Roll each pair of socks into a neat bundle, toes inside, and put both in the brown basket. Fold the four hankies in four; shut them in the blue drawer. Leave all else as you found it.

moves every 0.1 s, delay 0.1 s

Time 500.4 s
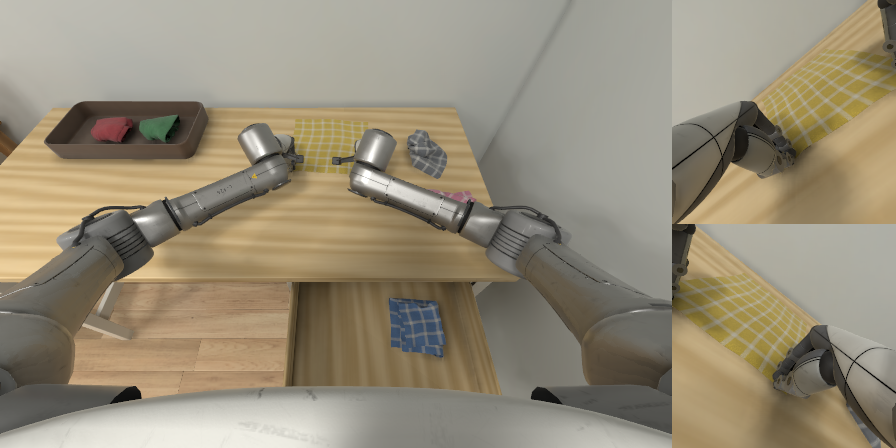C556 R517654400500600508501492600000t518547635i524557636m506553635r489551631e582607310 L463655404501600508489508401000t518453633i525445636m506445634r488448632e402604307 E500556

R500487489499499500500t501514495m500495498 L500487487499499500500t501488496
R500489490t501514495 L500488488t501488495
R500490491498499500500t500502499i500497499m500501499r500504500 L499488489498499500500t501488495i498509496r500496500
R499490491498498500500t500500499i500498500 L499489489t501488495
R500491492t500502499i500497499 L500491491t501488495r500497500
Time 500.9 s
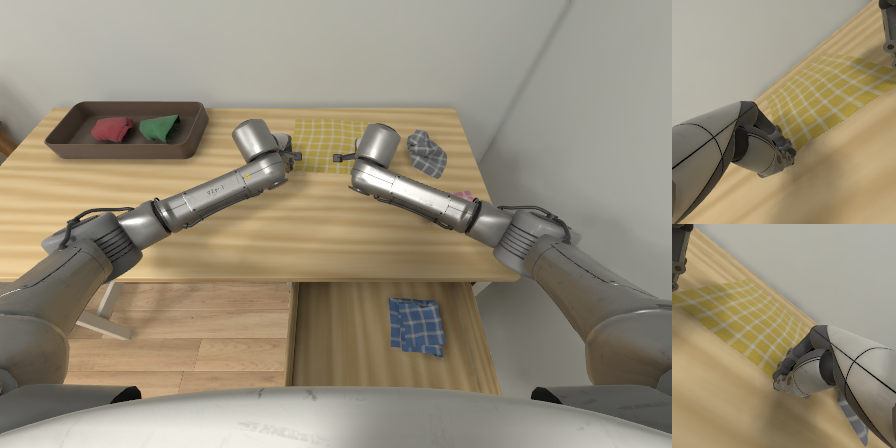C556 R516649396500600506499494600000t518546635i525557636m507554635r489554631e585607310 L463649398501600506491506401000t518453633i526444636m506445634r488445632e398604305 E500556

R500493494t500504499i499496499 L500493493499499501500t500493497i498507497m500501500
L500496496t500500499i499503499m500499501
hold
Rt500503499i500497499 Li499502499
Rt500502499
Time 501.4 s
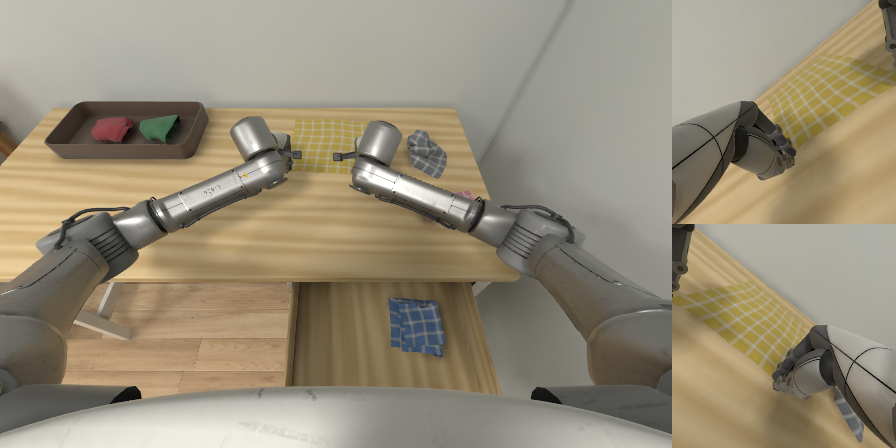C556 R516647394500600505498495600000t518546635i525557636m507554635r489555631e586606310 L463647397500600505492505400000t518455633i525444636m506445635r488445632e398603305 E500556

hold
Rt500503499
Rt500504499i499497499 Lt500498500
hold
hold
Rt500503499
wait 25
R501499501i499498499r500501500 L501499502
R501499505499500501500t499497500i500503500m500506501r500506501 L502499506500501500500t499504500i500497500m501494500r500494500
R501499509t498487500i501513500m500510500r500513500 L502499511499501500500t498514501i501487501m501486501r500488500
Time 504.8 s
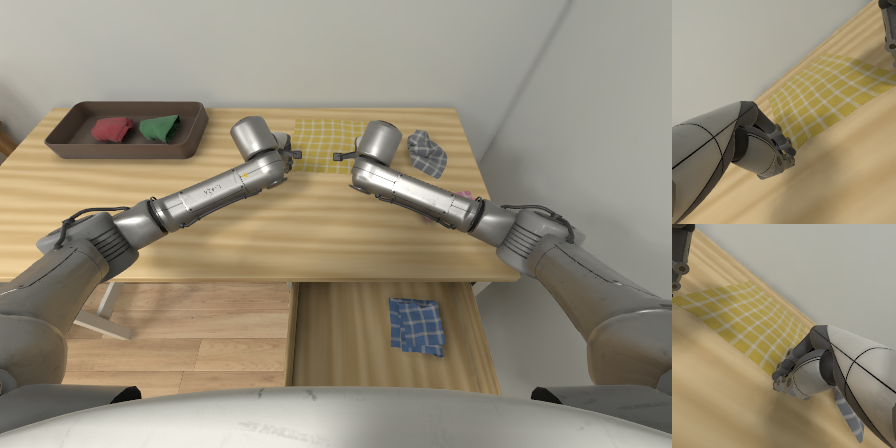C556 R517647395500600505498495600000t518546635i525557636m507554635r489556631e586606311 L463647398500600505491505401000t518455634i525444636m506444635r488445632e398603306 E500556

R502500511499501500500t497482500i500516501m500515501r500515500 L502500513499501500500t497519500i501486500m500485500r500485500
R502501512499502500500t498485500i500515500m500515500r500510499 L502501514499502500500i500485500m500487500r500490499
R501501512499502500500i499508499r500509500 L502501515499502500500r500491500
R501503512499501500500 L501503514499501500500t500502500
R500506511499501500500 L501505513499501500500
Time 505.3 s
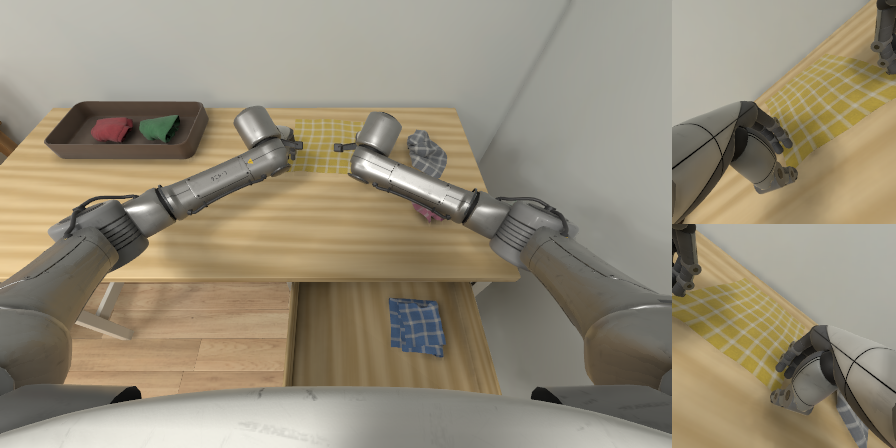C556 R517648402499600502501498600030t515528635i525574636m507574635r489573631e582604314 L464648406500600503489503401031t515474634i525426636m507426635r488427631e403600311 E500556

R500509509t500499500 L501509509
R500511506500500500500e493498504 L501512506
R500510502 L500510503e506500503
R501507501 L500507501
hold
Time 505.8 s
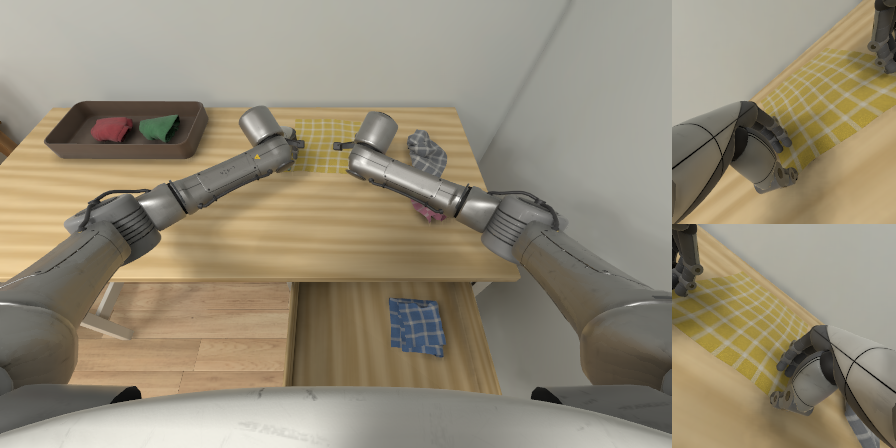C556 R517654406500600501501499600031t515527635i525575635m507574635r489575631e579603314 L464654410500600502488502401032t515473634i525425636m507426635r488425631e407600312 E500556

hold
hold
R501500499 L500500499
R500501499 L500501499
R500502499 L501502499
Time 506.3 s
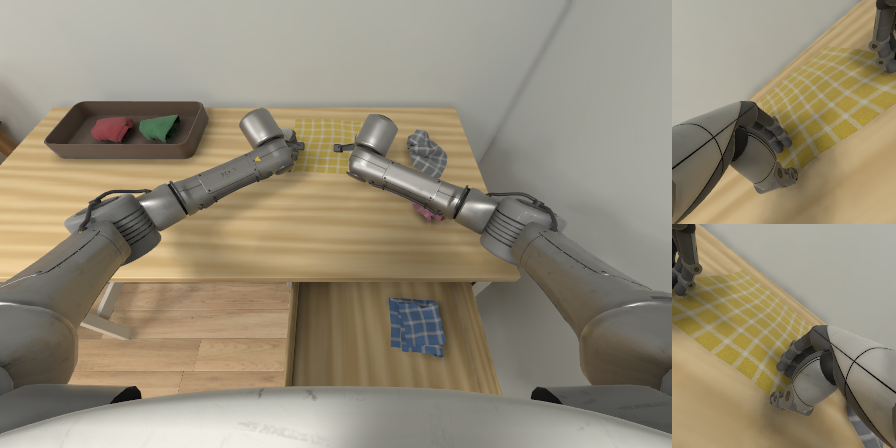C556 R517655406499600501501499600031t515527635i525575635m507574635r489575631e579604314 L464655410500600502488502401032t515473634i525425636m507426635r488425631e407600312 E500556

R500502499 L501502499
R501502498 L500502499
R500502498 L500502499
R500503499 L500502499
Rt500499500 L500502499
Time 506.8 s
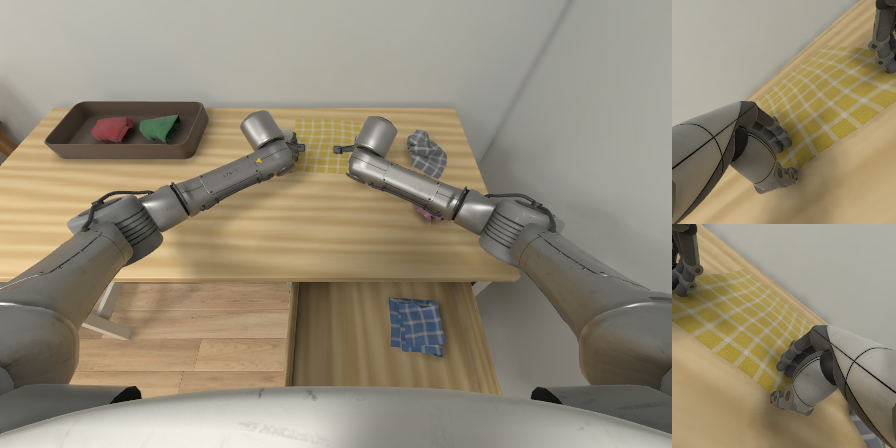C556 R517655406499600501501499600031t515528634i525575635m507574635r489575631e578604315 L464656411500600502488502401031t515473634i525425636m507426635r488425631e407601313 E500556

hold
Rt500499500 L500503499t500500501
Rt500499500 Li499500500
Rm500501500
Rt500498500
Lt500501500
hold
Rt500502500i500497500m500497500r500496500 L500503499t501496500i500504500m500503500r500504500
Rt500503500i500496500m500496500r500495500 Li500506500m500504500r500505500
Ri500496500m500496500r500495500 L500502499t501495500i500506500m500504500r500505500
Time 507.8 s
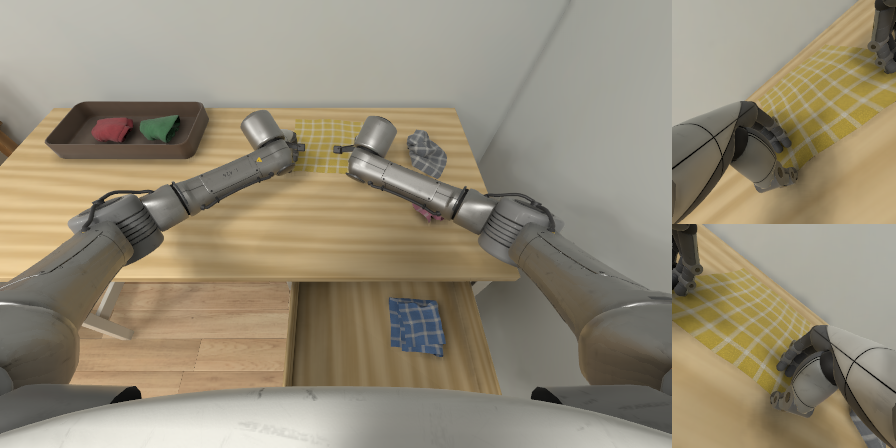C556 R517656407500600501501499600030t515527634i525574635m507573635r489573631e578604315 L464656411500600502488502401029t515473634i524427636m507427635r488427631e408601313 E500556

Rt501504500i500496500m500496500r500495500 Lt501494500i500506500m500504501r500505500
Ri500496500m500496500r500495500 Lt501494500i500506500m500504501r500505500
Ri500496500m500496500r500495500 Lt501493500i500506500m500505500r500505500
Rt501505500i500495500m500496500r500495500 Lt501492499i500506499m500506499r500506500
Ri500495500m500496500r500495500 Lt502491499i500506499m500506499r500506500
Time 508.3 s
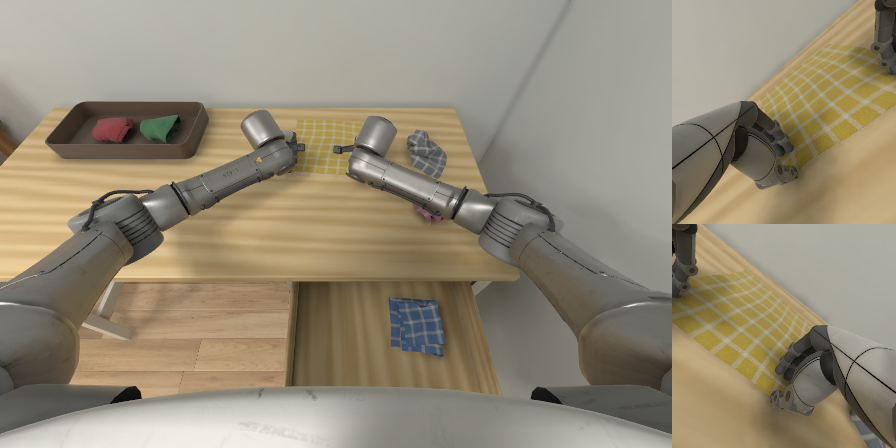C556 R517655407500600501501499600022t515528634i525567635m507567635r489565631e578604315 L464656411500600502488502401018t515470635i524437636m507434636r488435632e408601313 E500556

Rt501506500i500495500m500496500r500495500 L500502500t502491499i500506500m500505500r500506500
Rt501507500i500495500m500495500r500495500 Lm500504500r500506500
Rt501507500i500495500m500495500r500494500 Lt501493499i500505500m500505500r500506500
R501502500t501509499i500495500m500495500r500494500 Lt501494500i500506499m500505500r500506500
Rt502510499i500495500m500495500r500494500 Lt501494500m500505500r500505500
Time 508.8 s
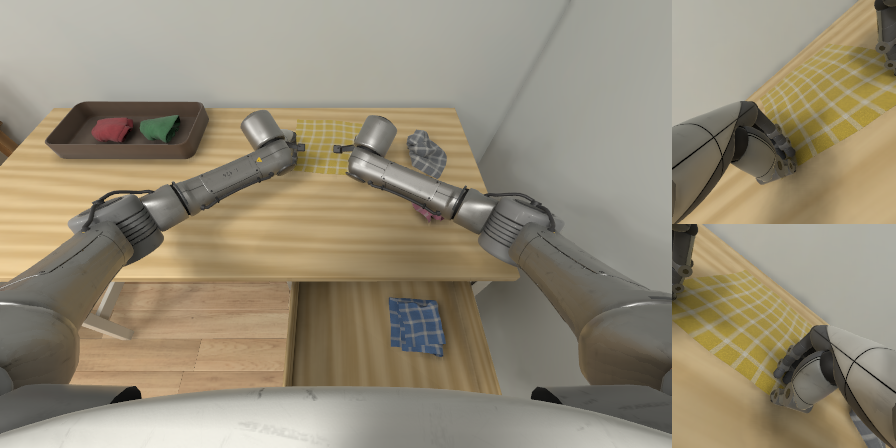C556 R517655407499600501501499600013t515531635i525560636m507560635r489557632e578604315 L464656411500600502488502401002t517461635i525444636m507442635r488444632e408601313 E500556

Rt501509499i500495500m500495500r500495500 L500502499t501494500i500504499m500505500
Ri500494499m500495500 Lt501492499m500505500
R501503499t501507500i500495499m500495500 Lt502491499
Rt501507500 Lt502490499m500502499
Rt501508499m500499499 Lt501489497i499504499m499504498
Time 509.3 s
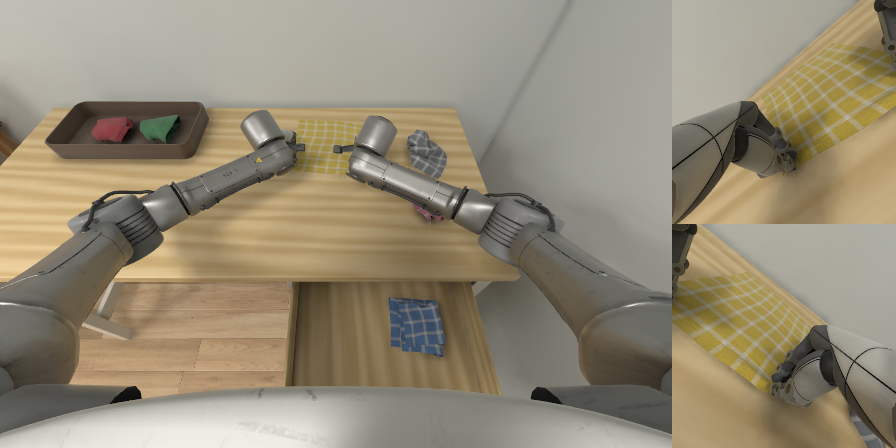C556 R517655407499600501501499600000t516538635i525553635m507554636r489551632e578604315 L464655411500600502488502401000t517459636i525448635m507446637r488448632e408601313 E500556

Rt501508498i499497499m499496499 L499504499t502483494i498507497m499507497
Rt502514496i498494498m499494498 Lt502480492i497509496m499509496
R501503499t502519493i497491496m499492497 L499503499t502480493
Rt502518494 Lt502480493
Rt502518493 Lt502481493
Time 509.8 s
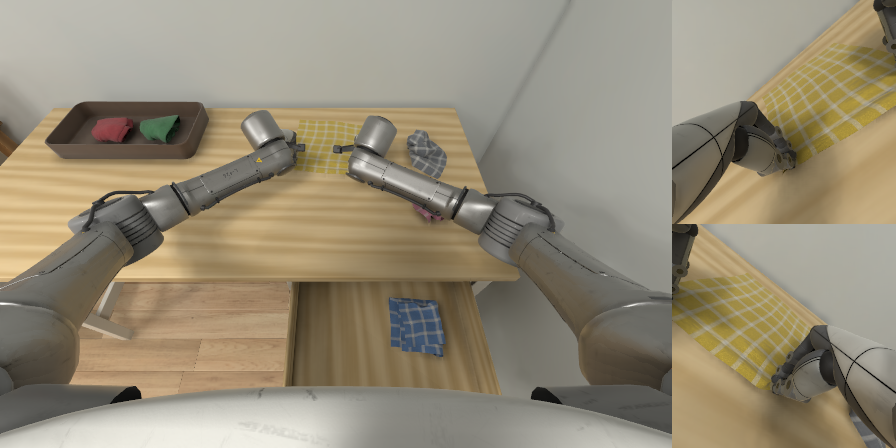C556 R517655407499600502501498600000t517542635i524550634m506554636r489551632e578604315 L464656411500600502488502401000t517457636i525448635m506446636r488448632e408601313 E500556

Rt502517494 Lt502481493
Rt502517494 L499502499t502481493
Rt502517494 Lt502481493
Rt502517494 L499503499t502481493
Rt502517494 Lt502481493
R501504499t502517494 Lt502481493
Rt502517494 Lt502481493
Rt502517494 Lt502481493
Rt502517494 Lt502481493
R501503499t502517494 Lt502481493
Rt502517494 Lt502481493
Rt502517494 Lt502481493
Rt502517494 Lt502481493
Rt502517494 Lt502481493
Rt502517494 Lt502481493
Rt502517494 Lt502481493
Rt502517494 Lt502481493
Rt502517494 Lt502481493
R501502497t502517494 L499502497t502481493
R501500496t502517494 L498500495t502481493
R501497493t502517494 L498496492499499500500t502481493
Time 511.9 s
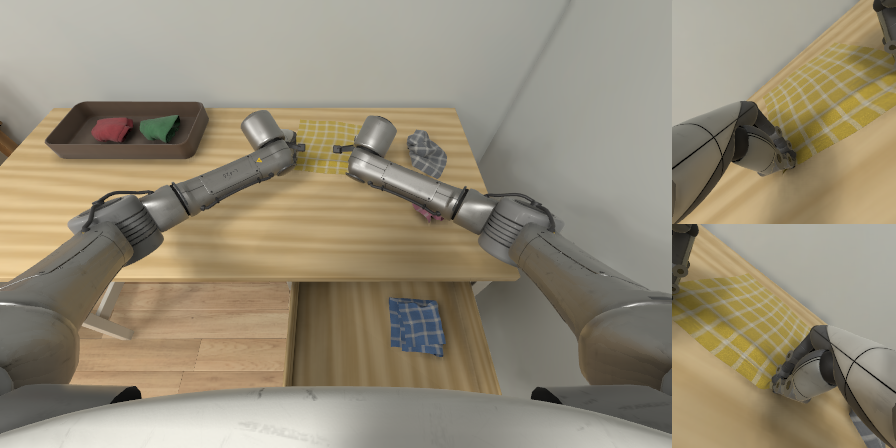C556 R517655406499600502501498600000t517542635i524551634m506554637r489551632e578604315 L464655410500600502488502401000t517456635i524448635m506445637r488448632e407601312 E500556

R501493490499499500500t502517494 L498492489t502481493
R501490489t502516494 L499489487499499500500t502482494
R500488490500499500500t502516494 L498488487t502483494m500504498
R500488490500499500500t502516494 L498488488499499500500t502483494
R500489490499499499500t502516494 L499489489499499500500t502483494
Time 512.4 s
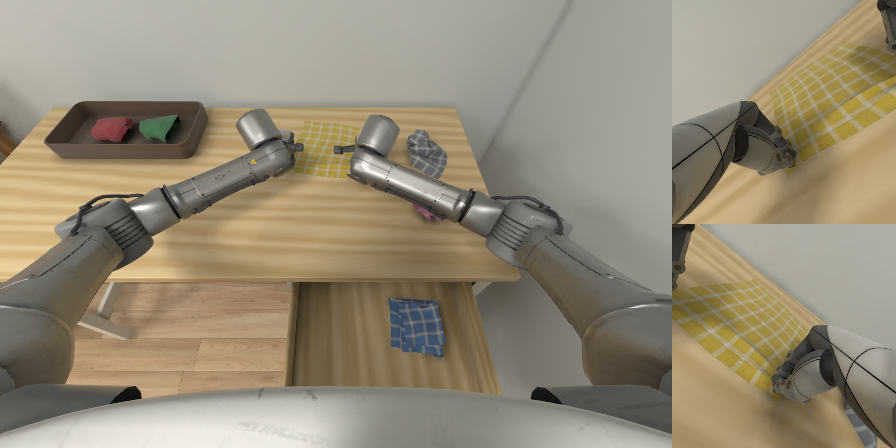C556 R517651401499600501500499600000t517543635i524551635m506554637r489551632e582604313 L463651404500600501489501401000t518455635i525447635m507449635r488448632e402601310 E500556

R499491491t502516494 L499490490499499500500t500499499i500499500m500496500r500496500
R499493493499499500500t502516494i498492497 L499492491
R500495495t502516494 L499495494500499500500
Rt502516494 L500498497t501496499i499502499m500499500
Rt502516494 Lt501495499m500501500
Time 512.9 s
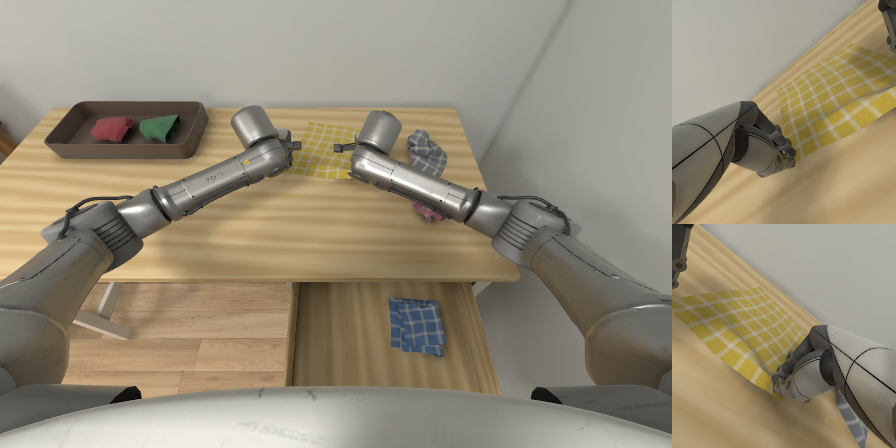C556 R517647398500600500498500600000t517543635i524551635m506553637r489551632e584604313 L463647400501600500491500400000t517456635i525445636m507445635r488445632e400601309 E500556

Rt502516495
Rt502516495
Rt502516494 Lt500497499m500500499
Rt502516494
Rt502516494
Rt502516494 Lt501496499m500501500
Rt502516494 Lt501495499
Rt502516494
Rt502516494 Lt501497499i500502500
Rt502516494 Lt500498499i500501500
Rt502516494
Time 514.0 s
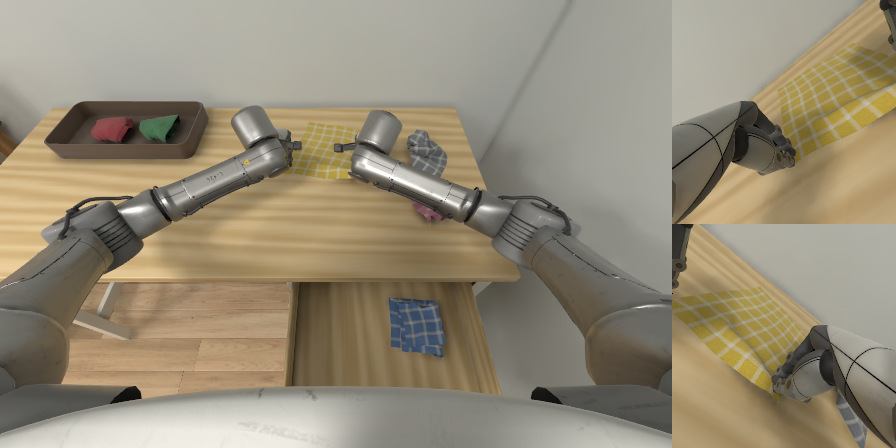C556 R517647398500600500498500600000t517543635i524551635m506553636r489551632e584604313 L463647400501600500491500400000t518455635i525444636m507446635r488445632e400601309 E500556

Rt502516494
Rt502516494 Li500502499
Rt502516494 Lt500496499
Rt502516494 Li499502499
Rt502516495 Li499502499
Rt502516495
Rt502516494
Rt502516494
Rt502516494
Rt502516494
Rt502516494
Rt502516494
Rt502516494
Rt502516494
Rt502516494
Rt502516494
Rt502516494
Rt502516494
Rt502516495
Rt502516495
Rt502516494
Rt502516494
Rt502516494
Rt502516494
Rt502516494
Rt502516494
Rt502516494
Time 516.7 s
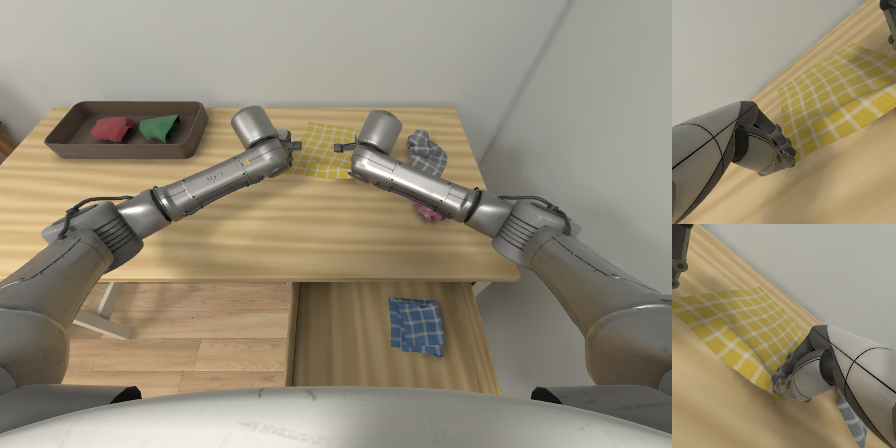C556 R517647398500600500498500600000t517543635i524551635m506553636r489551632e584604313 L463647400501600500491500400000t518455635i525444636m507446635r488445632e400601309 E500556

Rt502516494
Rt502516494
Rt502516494
Rt502516494
Rt502516494
Rt502516494
Rt502516495
Rt502516495
Rt502516494
Rt502516494
Rt502516494
Rt502516494
Rt502516494
Rt502516494
Rt502516494
Rt502516494
Rt502516494
Rt502516494
Rt502516494
Rt502516494
Rt502516494
Rt502516494
Rt502516495
Rt502516495
Rt502516494
Rt502516494
Rt502516494
Rt502516494
Rt502516494
Rt502516494
Rt502516494
Rt502516494
Rt502516494 L501499500t500498499i500501500m500499500
Rt502516494 L503499502500501501500t499504500i500495501m500494501r500494500
Rt502516494 L505499505500503501500t498514500i502487501m500491499r500484500
Rt502516494 L507500509499504500500t497517499i500487499m500486499r500481500
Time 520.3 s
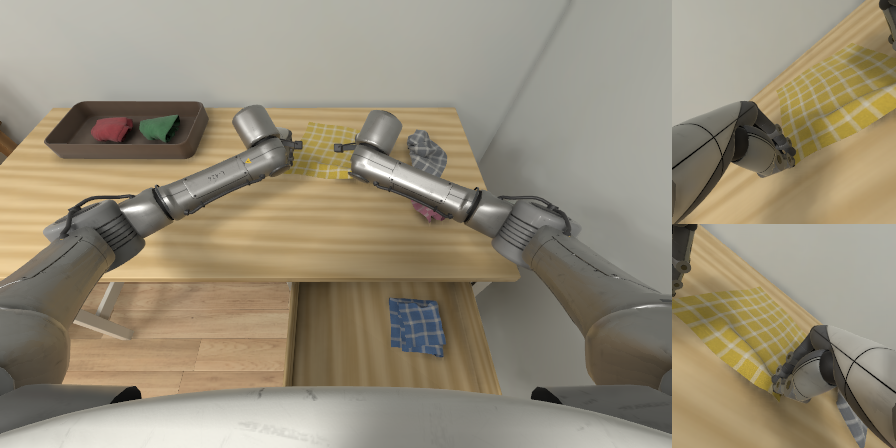C556 R517647398500600500498500600000t517543635i524551635m506553636r489551632e584604313 L464647402500600500489500401003t517459635i526439636m507441636r488438632e401600310 E500556

Rt502516494 L507501512499505500500t498514499i499486499m500485499r500487500
Rt502516494 L506503513500506500500m500489500
Rt502516494 L504507511500506500500m500494501
Rt502516494 L502510508
Rt502516494 L501512505501502500500
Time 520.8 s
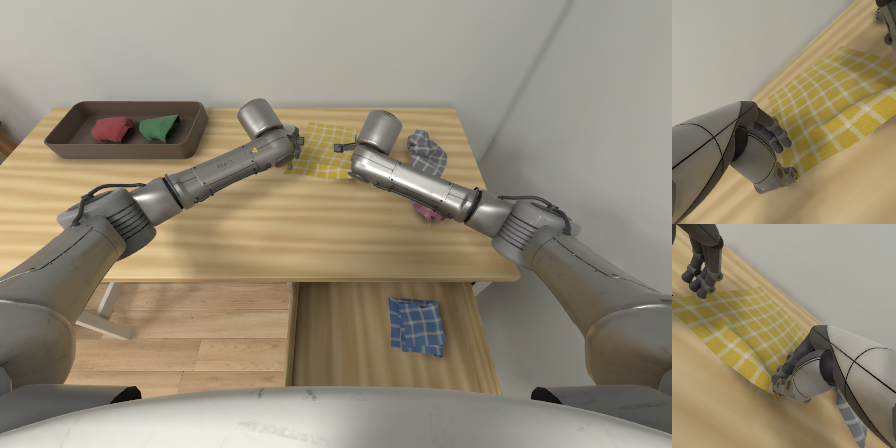C556 R517647398500600500498500600000t517543635i524551635m506553636r489551632e584604313 L466651408500600498480498402031t515473634i525425635m507425635r488425632e406598314 E500556

Rt502516494 L501510503
Rt502516494 L500507501
Rt502516494 L500503499500500500500
Rt502516494
Rt502516494
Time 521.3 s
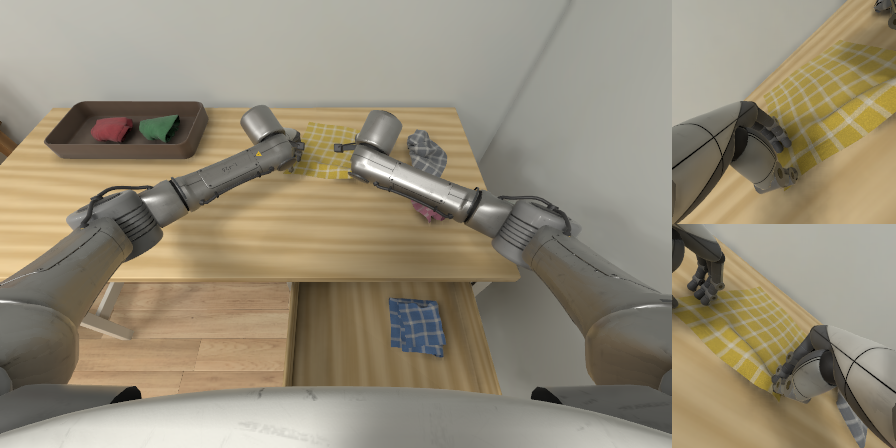C556 R517647398500600500498500600000t517543635i524551635m506553636r489551632e584604313 L466655409499600499479499402032t515473634i525425635m507425635r488425632e408599314 E500556

Rt502516494
Rt502516494
Rt502516494 L500500499
Rt502516494 L500502499
Rt502516494 L500503499
Rt502516494 L500503499
Rt502516495 L500503499
Rt502516495
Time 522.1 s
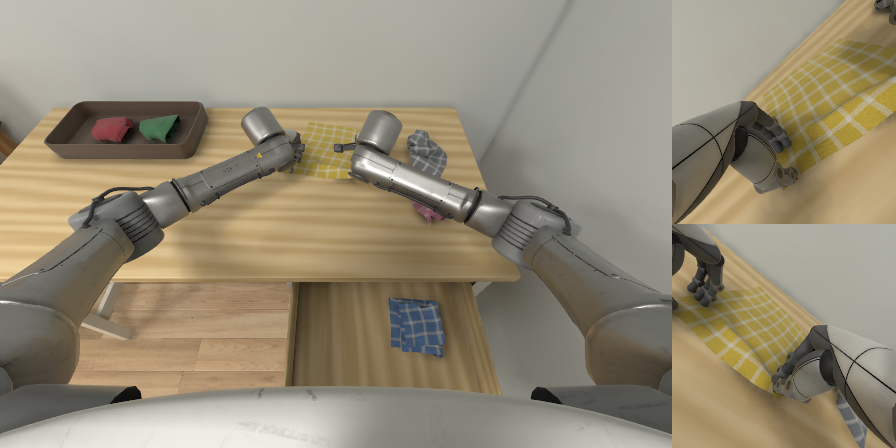C556 R517647398500600500498500600000t517543635i524551635m506553636r489551632e584604313 L466656410499600499479499402031t515473634i524426635m507426635r488425632e408600314 E500556

Rt502516494
Rt502516494
Rt502516494
Rt502516495 Li501499501
Rt502516494 Li501498501
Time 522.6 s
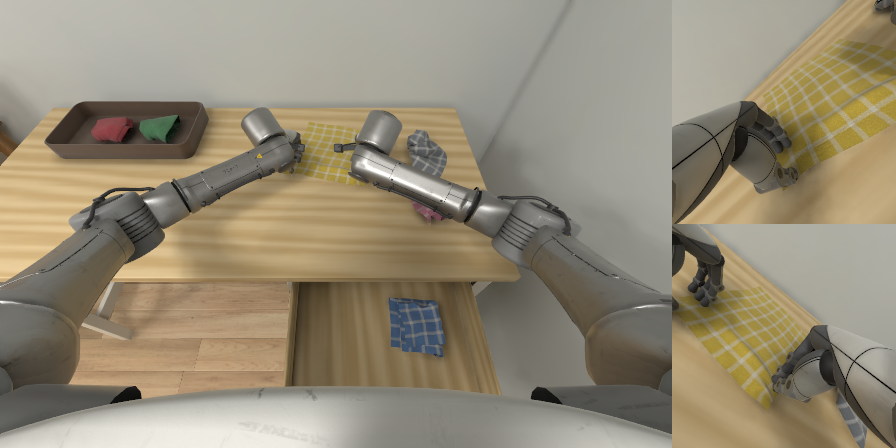C556 R517647398500600500498500600000t517543635i525552635m506550635r489551632e584604313 L466656410500600499479499402031t515473634i524426635m507426635r488425632e408600314 E500556

Rt502516494
Rt500501500i500503501m501505501r500504500 Lm499499500
Ri500502500m501505500
Rt500503499m500503500 Lm500498501
Rt501506498i500499499 Li501497501
Rt501504499i500501500 Lt500499500i500501500m500501500r500503500
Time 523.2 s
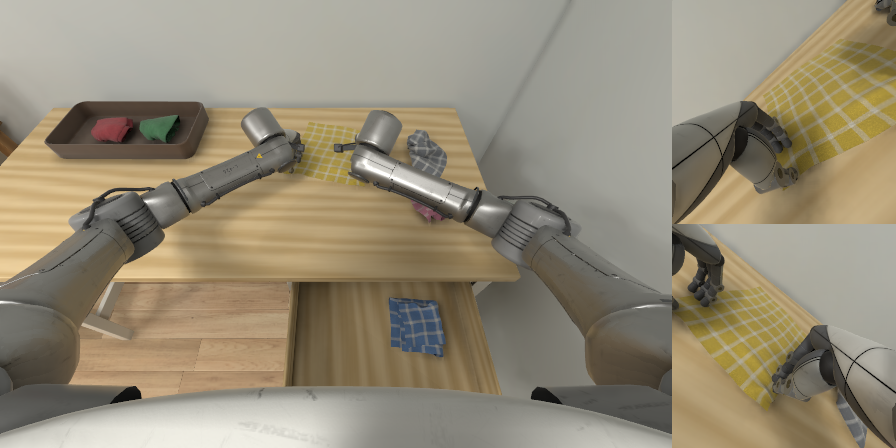C556 R517647398500600500498500600000t517542635i524552635m506554635r489555632e584604313 L466656410500600500479499402031t515473634i525426635m506425635r488425632e408600314 E500556

Lt501496500i500505500m500505500r500506500
hold
Rt501504498 L500502498i500505500m500505500r500506500
Rt501503498i501502500 Lt500497501i500505500m500505500r500506500
Rt501504498 Li500505500m500505500r500506500
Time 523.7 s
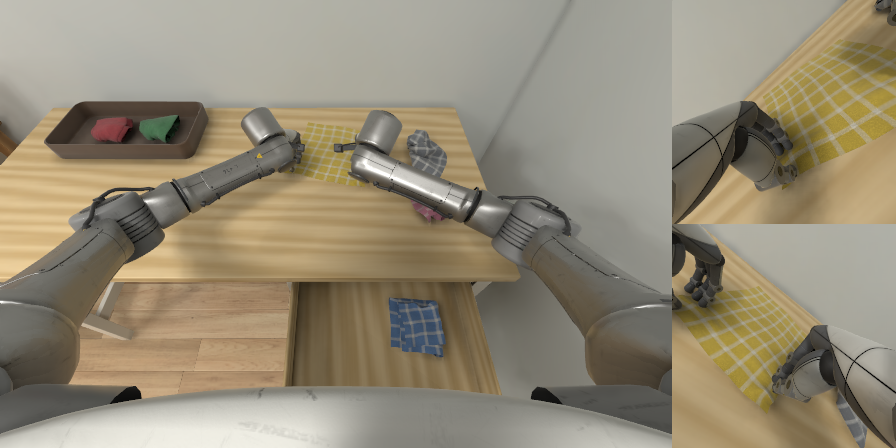C556 R517647398500600500498500600000t517542635i524552635m506554635r489555632e584604313 L466656410500600499479499402021t515469634i525432635m506431635r488434632e408600314 E500556

Rt501506499i500501500 Lt501496500i500505500m500505500r500506499
Rt501506499 Lt501494500i500505500m500505500r500506499
Lt501494500i500505500m500505500r500506500
Rt501504498i501502500 L500503498t501495500i500505500m500505500
Ri501502500 Lt501494500i500505500m500505500r500505500
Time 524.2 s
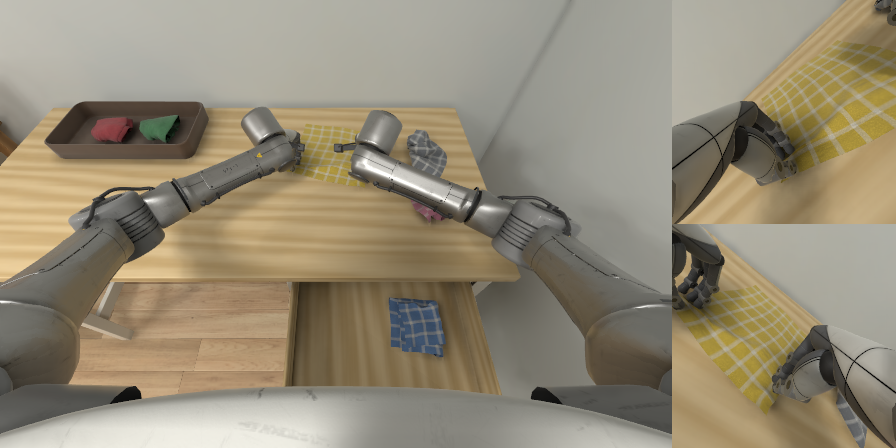C556 R517647398500600500498500600000t517542635i524552635m506554635r489555632e584604313 L466656410499600499479499402007t516464635i525440636m506439635r488443632e408600314 E500556

Lt501494500i500505500m500505500r500506500
Rt501505499 Lt501494500i500505500m500505500
Lt501493499i500506499m500505500
Lt501497499m500506500
Rt501504498i501503500 Lt501491498i499504499m500502499
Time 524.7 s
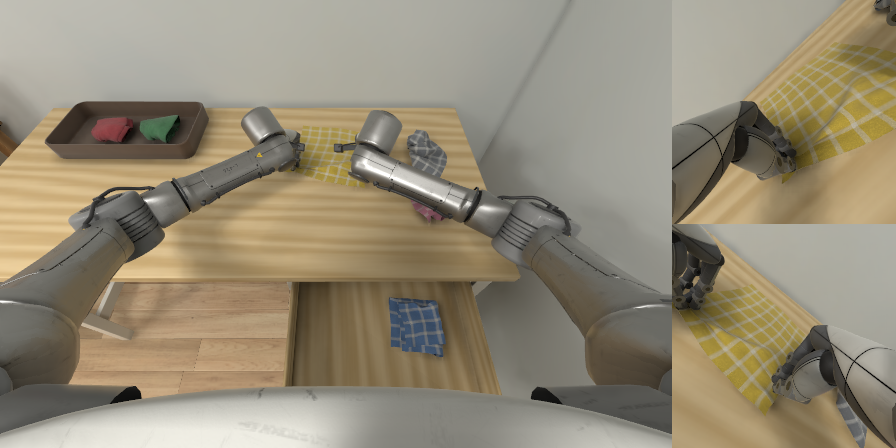C556 R517647398500600500498500600000t517542635i525552635m506554635r489555632e584604313 L466656410499600499479499402000t517461636i526446636m506445636r488449632e408600314 E500556

Rt501503498i501503500 L500503499t502485496i498506498m500503498
Lt502479493i497509496m500504497
Rt501504499i500502500 Lt502480493
Lt502480493
Lt502481493
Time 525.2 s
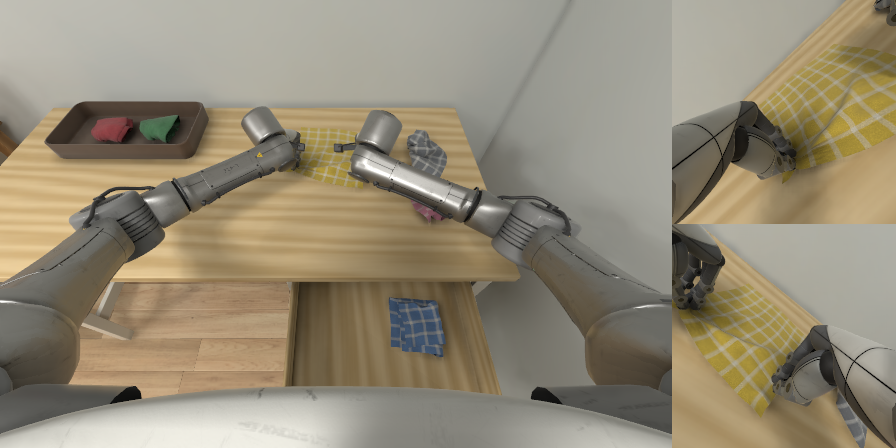C556 R517647398500600500498500600000t517542634i525552635m506554635r489555632e584604313 L466656410499600499479499402000t517459635i525445636m507445636r488449632e408600314 E500556

Ri501503500 Lt502481493
Ri501503500 Lt502481493
Ri501503500 Lt502481493
Ri501503500 Lt502481493
Ri501503500 Lt502481493
Ri501503500 Lt502481493
Ri501503500 Lt502481493
Ri500503500 Lt502481493
Ri500503500 Lt502481493
Ri501503500 Lt502481493
Ri501503500 Lt502481493
Ri501503500 Lt502481494
Ri501503500 Lt502481494
Ri501503500 Lt502481493
Ri501503500 Lt502481493
Rt501503498i501503500 Lt502481493
Ri501503500 L499502498t502481493
Ri501503500 L499500496500499500500t502481493
L499497494500498500500t502481494
Ri500503500 L498494491501497500500t502481494
Ri500503500 L498491489501497500500t502482494
L498489488500497500500t502482493
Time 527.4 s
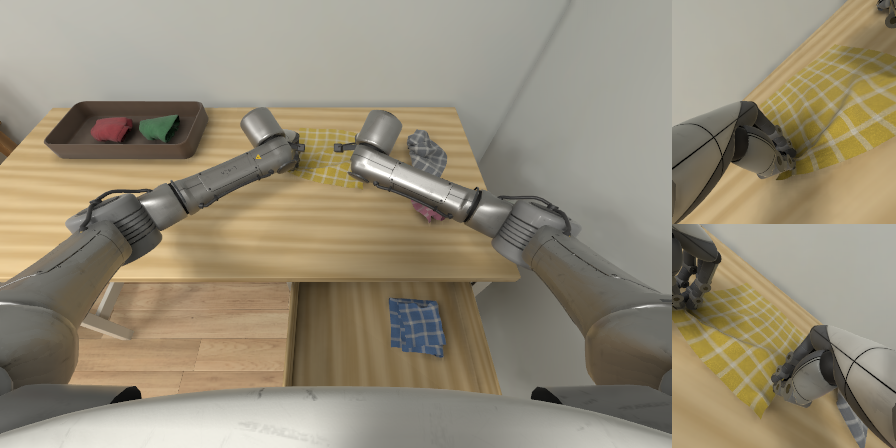C556 R517647398500600500498500600000t517542633i525552635m506554635r489555632e584604313 L466654407500600500482499402000t517458635i525445636m507445636r488449632e406601311 E500556

Ri501503500 L498489488500497500500t502482493
Ri501503500 L498489489501496500500t502482494
Ri501503500 L499490489500496500500t502482494
Ri501503500 L499492491500498500500t502482494
Ri501503500 L499494493500499500500t502482493
